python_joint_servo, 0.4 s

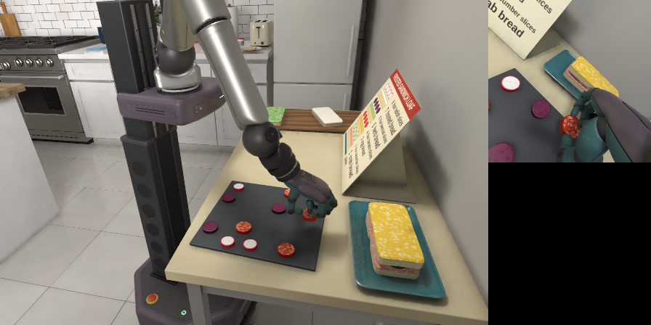R joints 43 56 13 97 74 20 -127, 540 -191 43, 0 0 -100, 94 34 0, 20, tips 17 22 106, 17 70 108, 6 44 71, -10 41 63, -21 40 57. Torso joints 768. Base. Camera 683 -800 522, -40 78 -47, 90 44 -4
arm.servo_j([0.752, 0.982, 0.235, 1.701, 1.297, 0.347, -2.216])
arm.gripper.move(0.020)
arm.move_thumb(0.017, 0.022, 0.106)
arm.move_index(0.017, 0.070, 0.108)
arm.move_middle(0.006, 0.044, 0.071)
arm.move_ring(-0.010, 0.041, 0.063)
arm.move_little(-0.021, 0.040, 0.057)
torso.move(0.768)
base.move(0.000, 0.000, 0.000)

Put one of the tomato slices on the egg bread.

arm.servo_j([0.435, 0.920, 0.056, 1.547, 1.168, 0.378, -1.737])
arm.gripper.move(0.019)
arm.move_index(0.018, 0.068, 0.108)
arm.move_middle(0.006, 0.044, 0.072)
arm.move_ring(-0.010, 0.041, 0.064)
arm.move_little(-0.021, 0.039, 0.058)
